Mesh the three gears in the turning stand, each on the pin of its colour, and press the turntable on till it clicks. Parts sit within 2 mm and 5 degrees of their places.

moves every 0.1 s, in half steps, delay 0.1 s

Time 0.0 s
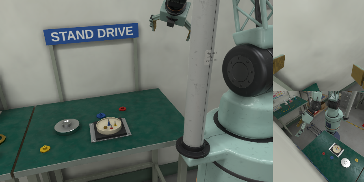C524 R543550553505563578593526474176e560391440

hold
B500497500
B500488500
B500476500
B500464500
B500454500
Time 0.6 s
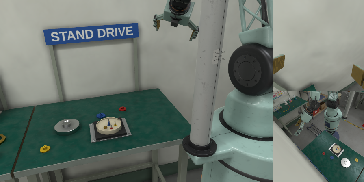C524 R549550555505563578593526473176e565391442

B500448500
B500443500
B501441500
B501440500
B500443500
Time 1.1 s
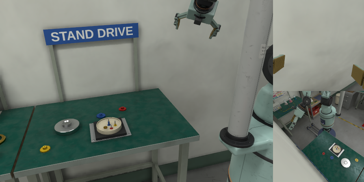C524 R579550563505563578593526474176e593391449

B500449500
B500457500
B500466500
B500476500
B500488500
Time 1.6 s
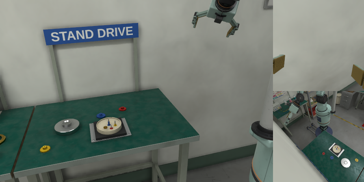C524 R602550569504563578593526474176e619390456

hold
hold
hold
hold
R497502500500500500460
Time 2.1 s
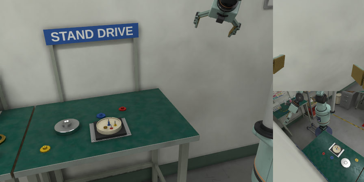C524 R604550569504563578593526474176e622390457

R485506498500498500460
R469512495499494499460
R445524492497490497460
R427532490495488497460
R413538486495486497460
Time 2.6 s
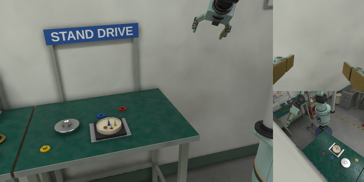C524 R595554568502564577594524478130e618392459

R409538482495482497460
R406540479495482497460
R408540475496482498460
R407542470496480498472
R410542468495480497500
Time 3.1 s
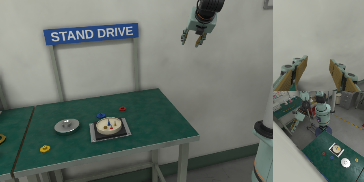C524 R570565562494567574598519491058e602397466

R412542461495480497500
R415540458495480497500
R416540457495482497500
R418542453495482497500
R421544447495482497500
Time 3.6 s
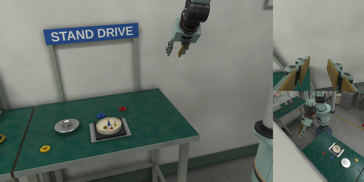C524 R546576551487570570599513505052e585404468

R424544444495480497500
R424542442497480497500
R429542438497482497500
R432544435495482497500
R436544434495482497500
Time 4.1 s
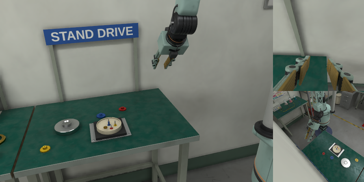C524 R526589534480572566597508521052e566412465

R439544431496482496500
R439544428496480496500
R445544426496480496500
R449542425496482496500
R453540426498484494500
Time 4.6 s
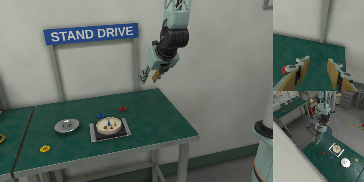C524 R510601515474574561593504536052e549420457

R459538432496484496500
R468532443496486496500
R477524456497490497500
R486516472497494500500
R492508485497496500500
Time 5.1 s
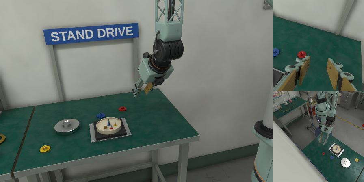C524 R500610499471576558589499546052e536427447

R496502493
hold
R500502500
hold
hold
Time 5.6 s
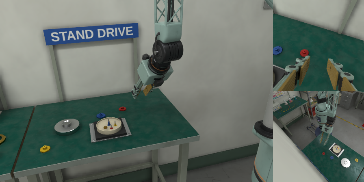C524 R500610498470577557588500547052e535428446

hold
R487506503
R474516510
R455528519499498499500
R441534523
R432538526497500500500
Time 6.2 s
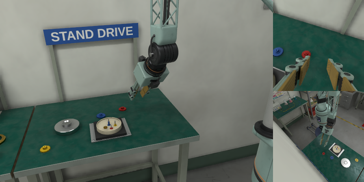C524 R494614500470577556588500547052e532431448

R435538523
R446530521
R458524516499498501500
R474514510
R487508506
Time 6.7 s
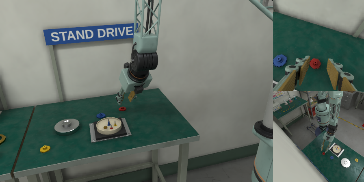C524 R478623506471578555588499547052e524441452

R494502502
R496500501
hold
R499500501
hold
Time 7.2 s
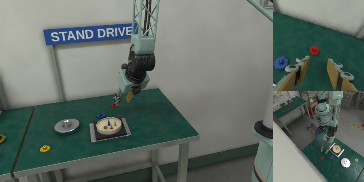C524 R476624507470578555588500548052e523442453

hold
hold
R491502511500502500500
R477502523500506500500
R459502541500508500500
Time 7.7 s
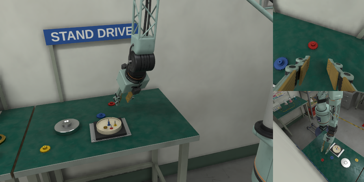C524 R476624508471578555588500547052e523443453

R449502554501510501500
R447504555501510501500
R450504547503508500482
R461508537504506502500
R473516527503506503500
